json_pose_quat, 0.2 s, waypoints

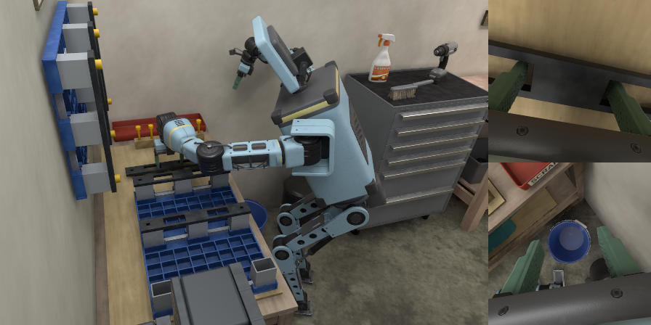R 455 -350 228, 37 3 -93, 9 -100 0, 61. L 632 138 30, 0 0 -100, -86 -51 0, 90. Base. Camera 104 1420 974, 13 -82 -56, -98 -19 5
{"right": {"position": [0.455, -0.350, 0.228], "rotation": [0.009, -0.981, -0.042, -0.191], "gripper": 0.061}, "left": {"position": [0.632, 0.138, 0.030], "rotation": [0.002, -0.869, 0.494, -0.002], "gripper": 0.090}, "base": [0.000, 0.000, 0.000]}

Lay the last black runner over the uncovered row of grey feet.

{"right": {"position": [0.455, -0.351, 0.228]}, "left": {"position": [0.632, 0.138, 0.027]}}
